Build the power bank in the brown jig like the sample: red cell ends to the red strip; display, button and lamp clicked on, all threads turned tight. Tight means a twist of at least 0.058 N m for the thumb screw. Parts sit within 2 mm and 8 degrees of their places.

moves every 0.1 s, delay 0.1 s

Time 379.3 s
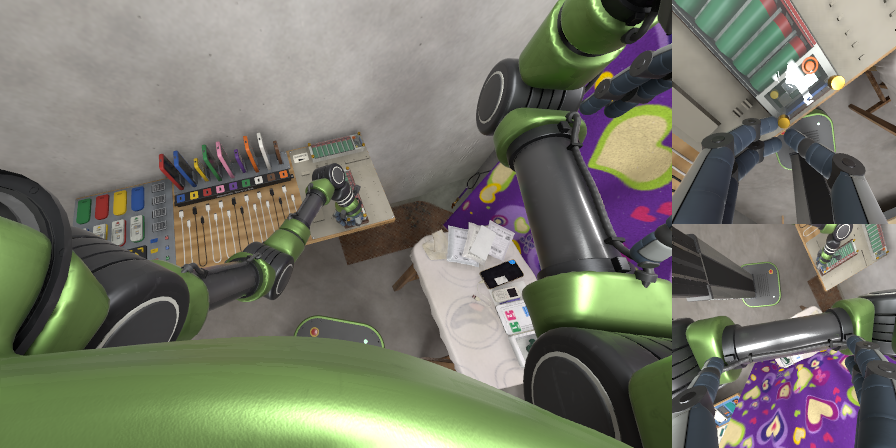C566 R558548283500600500517500599126t500425646i512574647m488574647e564573328 L507728352500600497587499451011t500514645i512484647m488487646e459647286 E510566

Lt500505501i500497499
Lt500502500i500499500
hold
hold
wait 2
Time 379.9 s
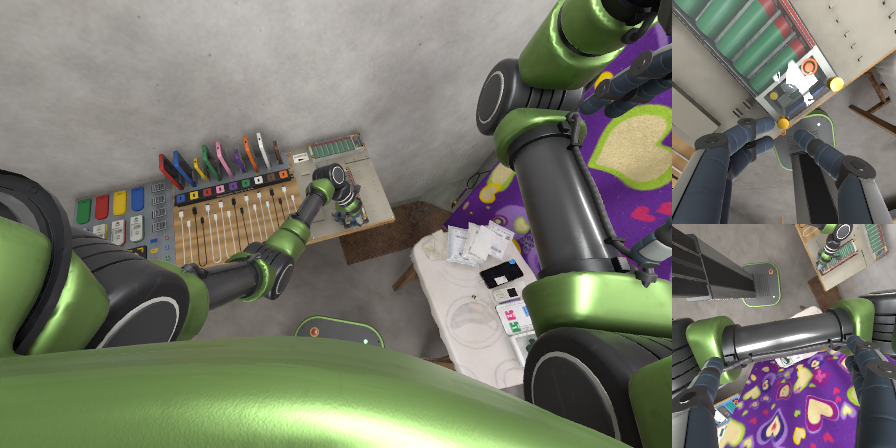C566 R558548283500600500517500599126t500425646i512574647m488574647e564573328 L507728353500600497587499452020t500519646i512482647m488482647e459647286 E510566

hold
L502497501501500500500
L503493502502500499500
L503491502
L502491500
L501493499
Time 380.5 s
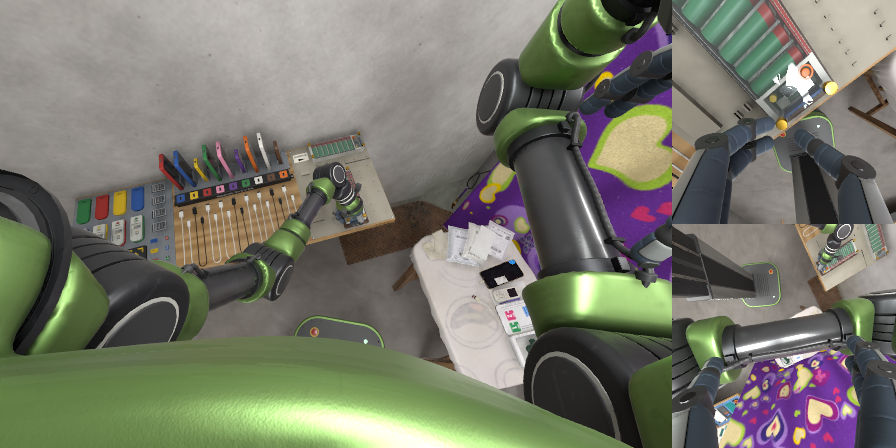C566 R558548283500600500517500599126t500425646i512574647m488574647e564573328 L508726353500600499587499451020t500519646i512482647m488482647e459648286 E510566

hold
L499498499
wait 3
Lt500499500i500501500
L500499499500498500500t500496499i500503499m500503499
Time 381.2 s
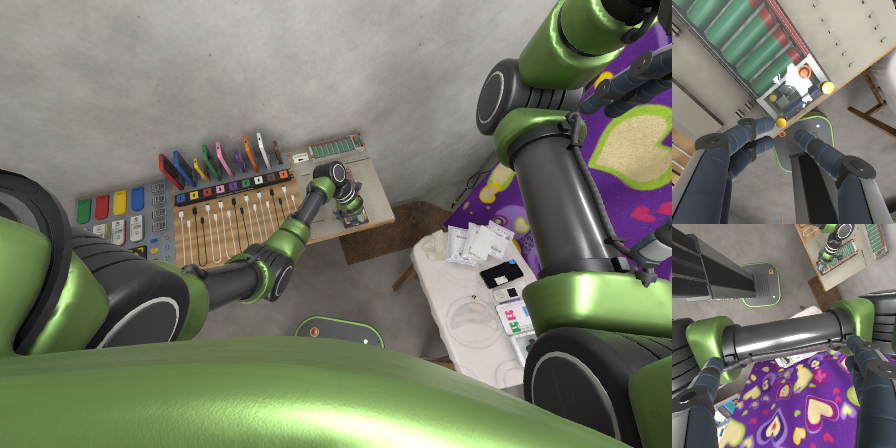C566 R558548283500600500517500599126t500425646i512574647m488574647e564573328 L508725353501600499587499451020t500519646i512482647m488482647e459648285 E510566

L501500499500490500500t500498500i500503500m500502500
L502500499500479499500t500497499i500503499m500502499
L503501501500464499500t500501500i500499500m500499500
L504501502500453499500t500500501i500500501m500500501
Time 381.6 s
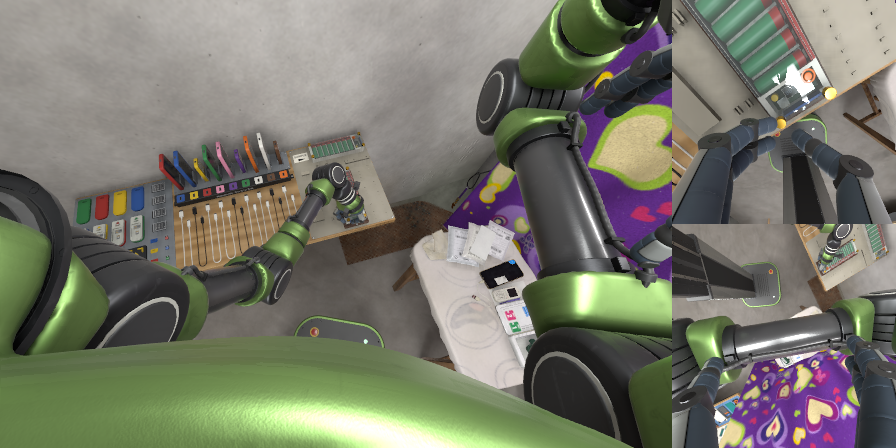C566 R558548283500600500517500599126t500425646i512574647m488574647e564573328 L509725354501600499596499471015t500516645i512485646m488484646e457649282 E510566

L504500504501444499500t500500501i500500501m500500501
L503499504501440499500i500501500
L501500504501440499500
L499503503501444500500
